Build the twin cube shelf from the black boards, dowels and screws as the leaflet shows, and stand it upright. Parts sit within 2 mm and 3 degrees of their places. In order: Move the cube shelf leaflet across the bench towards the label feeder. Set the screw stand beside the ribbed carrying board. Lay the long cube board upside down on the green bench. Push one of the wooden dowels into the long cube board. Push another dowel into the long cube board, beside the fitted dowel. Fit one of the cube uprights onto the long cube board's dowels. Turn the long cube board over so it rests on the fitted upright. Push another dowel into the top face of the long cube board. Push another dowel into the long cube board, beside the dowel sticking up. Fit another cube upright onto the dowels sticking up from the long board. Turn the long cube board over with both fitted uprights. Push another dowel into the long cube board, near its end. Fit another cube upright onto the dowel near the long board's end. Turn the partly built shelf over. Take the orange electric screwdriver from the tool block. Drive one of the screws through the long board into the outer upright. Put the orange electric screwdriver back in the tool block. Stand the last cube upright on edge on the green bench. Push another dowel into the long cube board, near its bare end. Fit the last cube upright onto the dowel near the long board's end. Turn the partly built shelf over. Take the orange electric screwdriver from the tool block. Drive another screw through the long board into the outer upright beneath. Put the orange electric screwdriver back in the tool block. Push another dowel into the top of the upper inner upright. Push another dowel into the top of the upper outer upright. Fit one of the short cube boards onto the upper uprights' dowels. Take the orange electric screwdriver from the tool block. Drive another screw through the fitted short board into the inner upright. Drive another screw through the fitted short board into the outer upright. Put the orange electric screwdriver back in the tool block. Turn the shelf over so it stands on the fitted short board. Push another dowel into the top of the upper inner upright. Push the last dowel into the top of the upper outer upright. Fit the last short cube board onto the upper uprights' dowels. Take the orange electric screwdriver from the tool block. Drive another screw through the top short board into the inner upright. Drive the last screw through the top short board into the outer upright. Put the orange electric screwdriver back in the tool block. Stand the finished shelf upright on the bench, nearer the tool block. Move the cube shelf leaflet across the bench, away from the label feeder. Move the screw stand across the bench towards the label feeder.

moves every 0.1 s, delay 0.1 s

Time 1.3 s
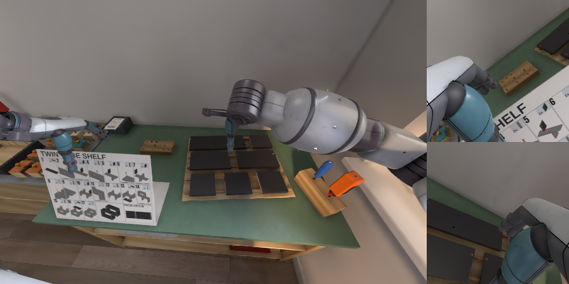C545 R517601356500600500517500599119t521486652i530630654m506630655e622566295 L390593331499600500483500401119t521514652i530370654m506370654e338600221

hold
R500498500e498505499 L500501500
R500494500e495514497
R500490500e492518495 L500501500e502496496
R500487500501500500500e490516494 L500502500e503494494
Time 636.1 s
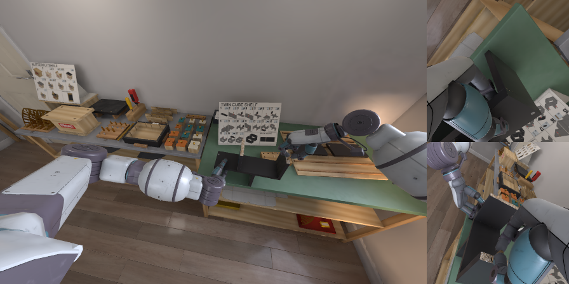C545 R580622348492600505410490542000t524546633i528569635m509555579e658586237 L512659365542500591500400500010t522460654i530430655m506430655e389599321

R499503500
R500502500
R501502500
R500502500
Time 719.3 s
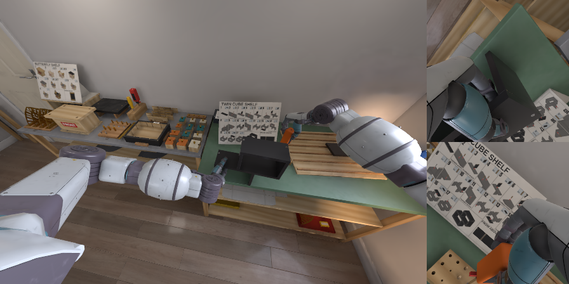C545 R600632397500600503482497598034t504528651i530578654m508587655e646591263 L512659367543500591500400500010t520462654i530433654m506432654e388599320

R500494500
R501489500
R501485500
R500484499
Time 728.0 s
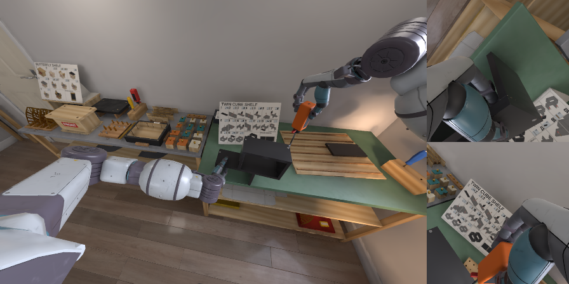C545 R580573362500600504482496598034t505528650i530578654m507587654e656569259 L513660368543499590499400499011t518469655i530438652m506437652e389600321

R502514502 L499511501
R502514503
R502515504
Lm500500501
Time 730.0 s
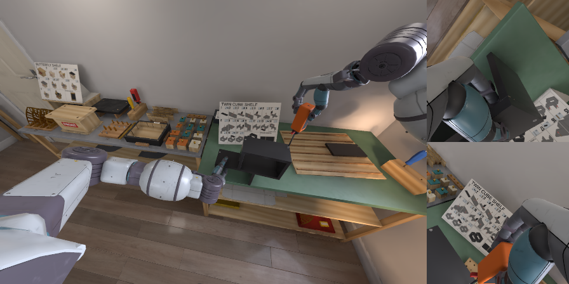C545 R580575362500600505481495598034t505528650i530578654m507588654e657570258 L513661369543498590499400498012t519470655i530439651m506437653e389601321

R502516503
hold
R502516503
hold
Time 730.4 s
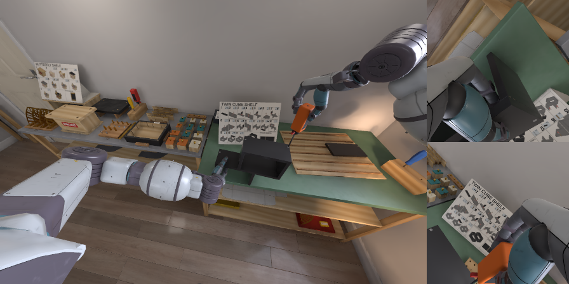C545 R580575362500600505481495598034t505528650i530578654m507588654e657570258 L513661369543498590499400498012t519470655i530439651m506437653e389601321

R502516503
hold
R502516503
hold
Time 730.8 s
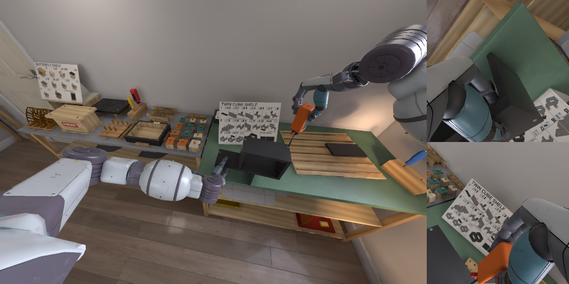C545 R581575362500600505481495598034t505529650i530578654m507588654e657570258 L513661369543498590499400498012t519470655i530439651m506437653e389601321

R502516503
R501517503
hold
hold
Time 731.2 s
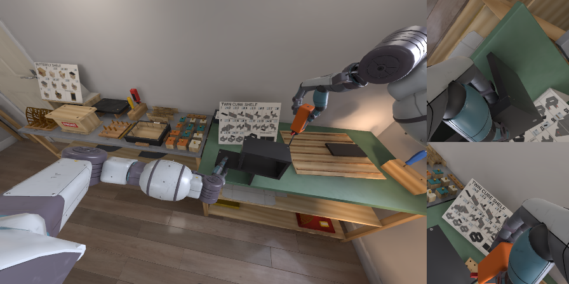C545 R580576362500600505481495598034t504529650i530578654m507588654e657571258 L513661369543498590499400498012t519470655i530439651m506437653e389601321

R502516504
R502517504
hold
R502517503
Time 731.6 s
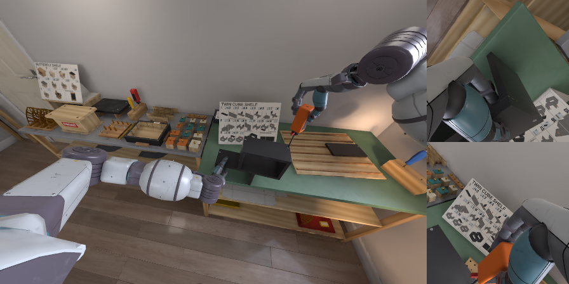C545 R580576362500600505481496598034t504529650i530578654m507588654e657571258 L513661369543498590499400498012t519470655i530439651m506437653e389601321

hold
hold
R502516503
hold
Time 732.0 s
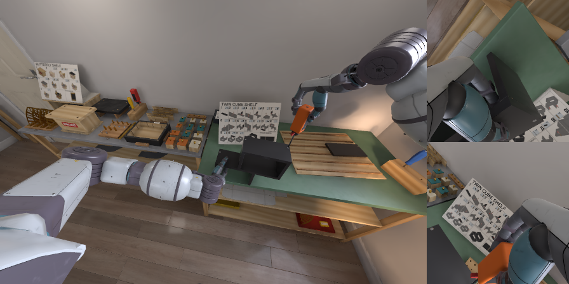C545 R580576362500600505481496598034t504529650i530578654m507588654e657571258 L513661369543498590499400498012t519470655i530439651m506437653e389601321

hold
hold
L499509500
L499508500
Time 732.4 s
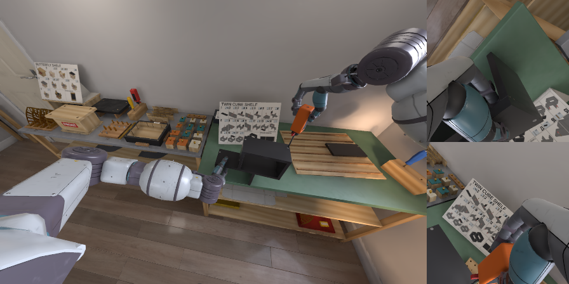C545 R580576362500600505480495598033t501529649i530576653m508588654e657571258 L513661369543498590499400498012t519470655i530439651m506437653e389601321

L499506501
L498506501
L498505500
L498505500
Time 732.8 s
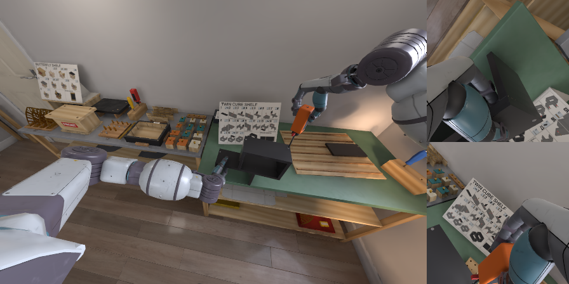C545 R580577362500600505480496598033t501529649i530576653m508588654e657571257 L513660369543498590499400498011t518469655i530439652m506437653e389600321

Lm500501499
Lt505474494
Li500502499
hold
hold
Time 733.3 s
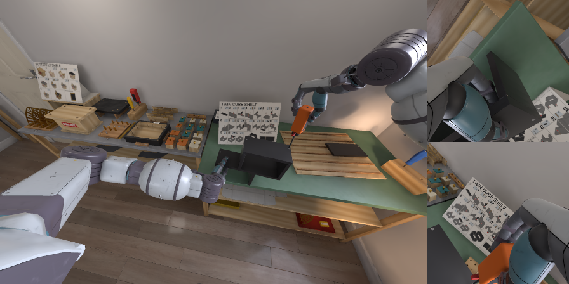C545 R580577362500600504481496598033t501529649i530576653m508588654e656571257 L513659368543498590500400498010t518467655i530438652m506436653e389600321

L498506500t506475494i499503499
hold
hold
L497506500
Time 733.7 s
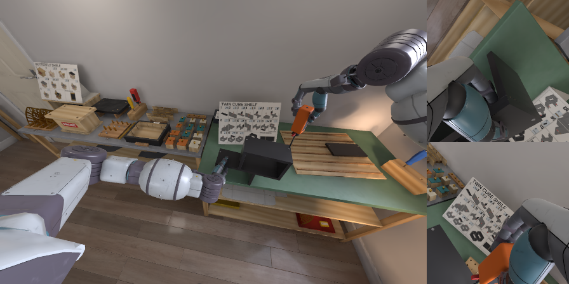C545 R580577362500600504481496598033t501529649i530576653m508588654e656571257 L513659368543499590500400499010t518467655i529437652m506436653e389600321

hold
hold
hold
hold
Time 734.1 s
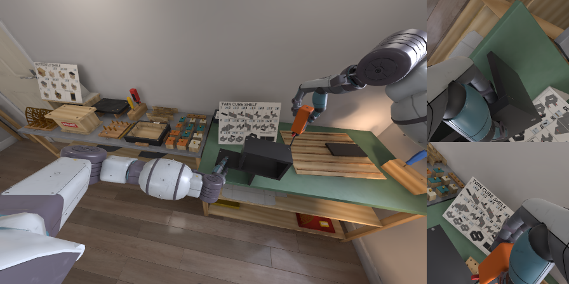C545 R580577362500600504481496598033t501529649i530576653m508588654e656571257 L513659368543499590500400499010t517467655i529437652m506435653e389600321

hold
hold
hold
hold
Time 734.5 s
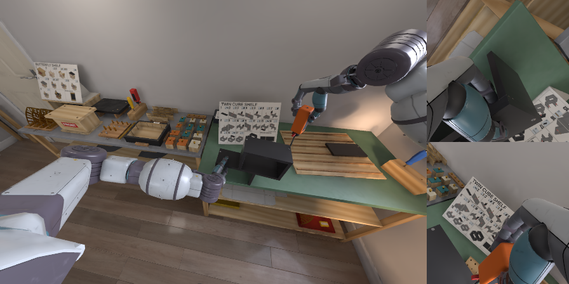C545 R580577362500600504481496598033t501529649i530576653m508588654e656571257 L513659368543499590500400499010t517467655i529437652m506435653e389600321

hold
hold
R501506502 L497509501
R501501502 L497511501
R501499502 L497508500
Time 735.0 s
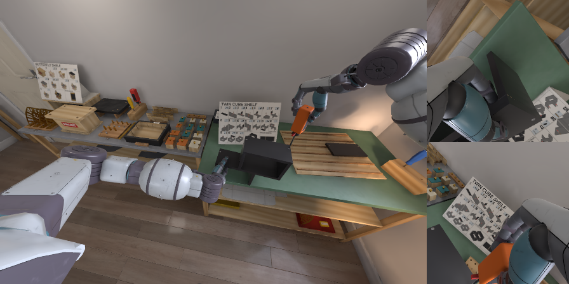C545 R580576362500600504481496598033t502529650i530577654m508588654e656571257 L513659368543499590500400499010t518467655i529437652m506436653e389600321

R501499502 L499503500
R501498501 Lt505477494i500506497m500503498
R501496501e501495501 L501501499
R501493500t513542487m500486495
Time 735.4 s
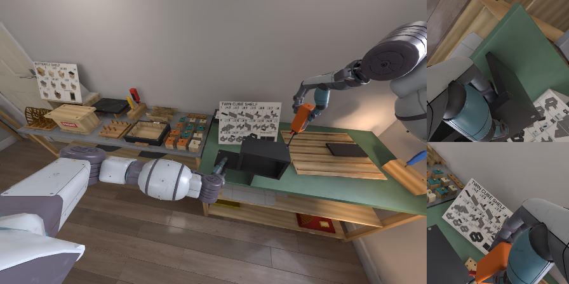C545 R580574361499600503482496598035t510527651i530579654m507586654e656570257 L512660368542499591500400499010t520464655i529434653m506434654e388600320

R500490500 Lt503480495i500509497m500505498
R500488500t508542486
R500486500
R500482501t508542487m500487496
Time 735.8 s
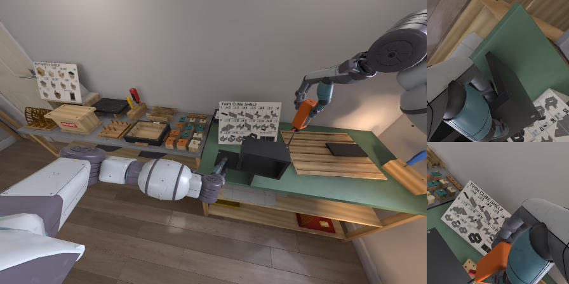C545 R580569361499600504482496598035t509527651i530579654m507586654e656568258 L512659368542499591500400499010t520464655i529434653m506433654e388600320

R500481500
R500487500t508541487
hold
hold
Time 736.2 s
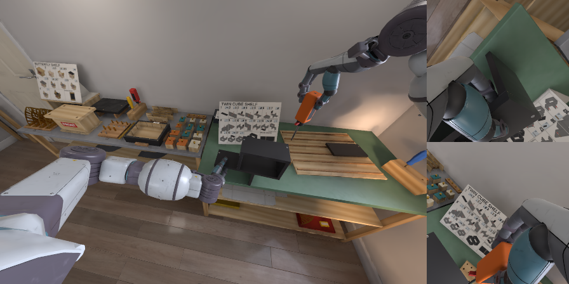C545 R580563361499600504482496598035t507528651i530579654m507587655e656565261 L512660368542499591500400499010t520464655i529434653m506433654e388600320

Rt509540488m500484495
hold
hold
R500502500
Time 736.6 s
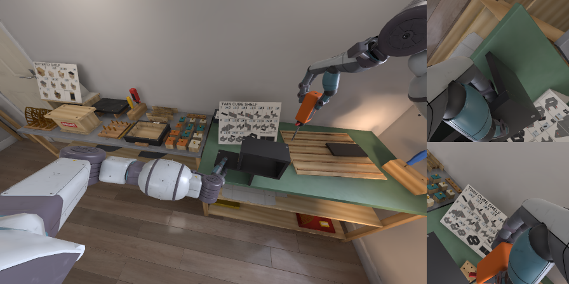C545 R580563361499600504482496598034t505528651i530578654m507588655e655565261 L512660368542499591500400499010t520464655i529434653m506433654e388600320

R501503501t509539488 Lt502481495i500510496m501506498
hold
hold
hold
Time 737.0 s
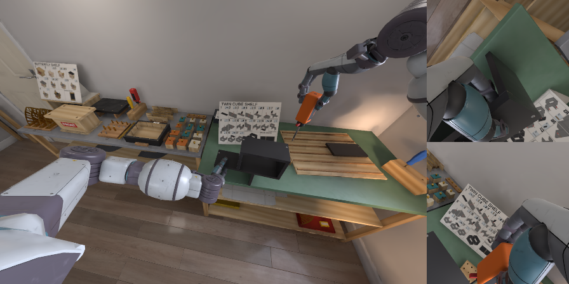C545 R581564362499600504482496598034t503529650i530578654m507588655e655565261 L512660367542499591500400499010t520464655i530434653m506434654e388600320

R500486500 L501499499
R500474500
R500476500 L501498500
hold
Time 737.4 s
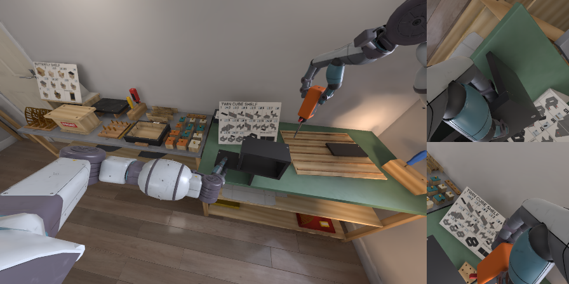C545 R581557362499600504482496598034t502529650i530577654m507588655e655563263 L512659367543499590500400499010t520464655i530434653m506433654e388600320

hold
L500500500
Lt501481495m500506497
Rt510539489i500478491m500483494
R499499500
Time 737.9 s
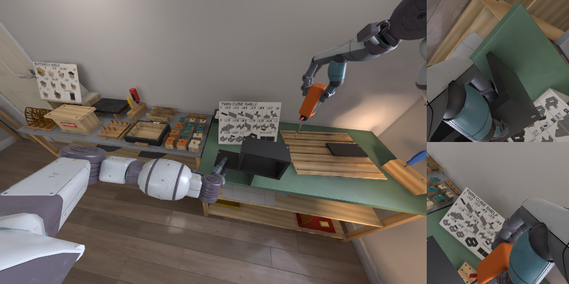C545 R581556362499600503482496598034t502529650i530577654m507588655e654563264 L512659367543500590500400500010t520464655i530434653m506433654e388600320

hold
R499499500
hold
R500499499i498480492
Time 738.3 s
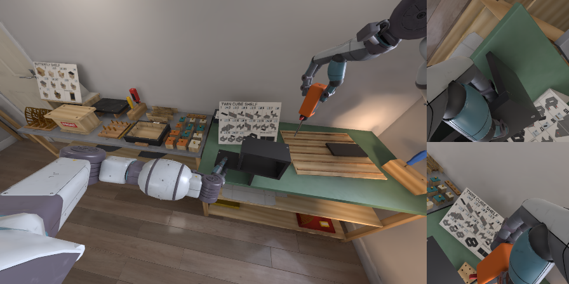C545 R580556362499600503482497598033t501529650i531576654m508588655e654563264 L512659367543500591500400500010t520464655i530434653m506433654e388600320

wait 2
L499500500
L498500500 B500498500
L496500500 B500497500
L496500500 B500496500
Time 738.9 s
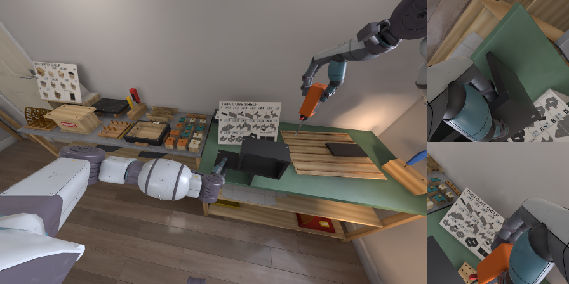C545 R580556362499600503482497598033t501529650i531576654m508588655e655563264 L512659367543500591500400500010t519464655i530434653m506433654e388600320

L495500500 B500495500
L494499501 B500494500
L493500501 B500493500
L492499501 B500492500
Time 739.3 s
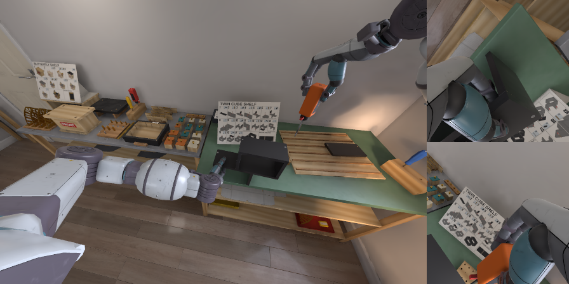C545 R580556362499600503482497598033t501529650i531576654m508588655e654563264 L510660368542500591500400500010t519464655i530434653m506433654e386599319

L491500501 B500491500
L490500501 B500491500
L489500501 B500490500
L489500501 B500489500
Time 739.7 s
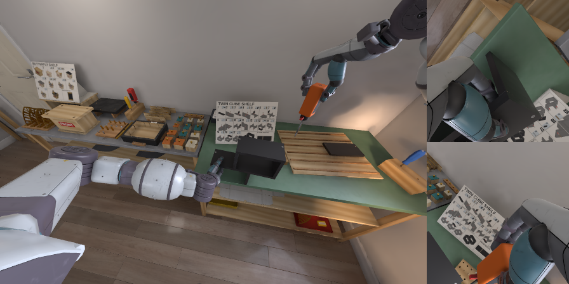C545 R580556362499600503482497598033t501529650i531576654m508588655e655563264 L506660368542500591500400500010t519464655i530434653m506433654e382597317

L488499502 B500488500
L487499502 B500487500
L487499502 B501486500
L486499502 B501486499
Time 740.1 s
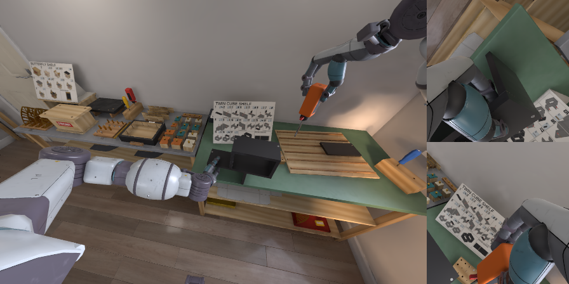C545 R580556362499600503482497598033t501529650i531576654m508588655e655563264 L501660369542500591500400500010t519464655i530434653m506433654e378595315

L485500502 B500486499
Rt513539489 L484500502e489492495 B500485500
L484500502 B500484500
L484499503 B500483500
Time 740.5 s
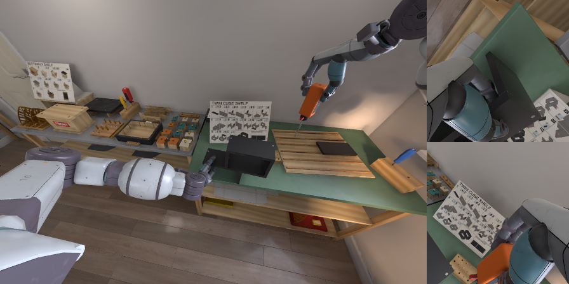C545 R581556362499600503482497598033t501529650i531576654m508588655e655563264 L495660370542500591500400500010t519464655i530434653m506433654e373592313

L484500503 B500483500
L483500502 B500483500
L483499502 B500483500
L482500503 B500482500
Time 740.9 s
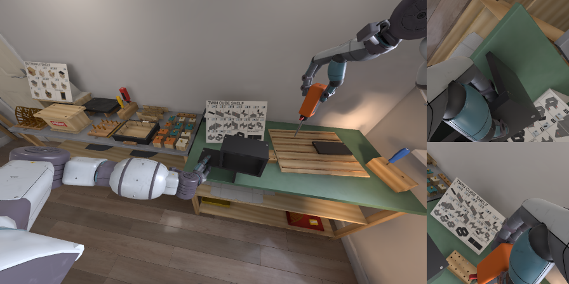C545 R580556362499600503482497598033t501529650i531576654m508588655e654563264 L489659371543500591500400500010t520464655i530434653m506433654e368590310

L482499503 B500482500
L482499503 B500482499
L482499502 B501482499
L481500502 B501481500
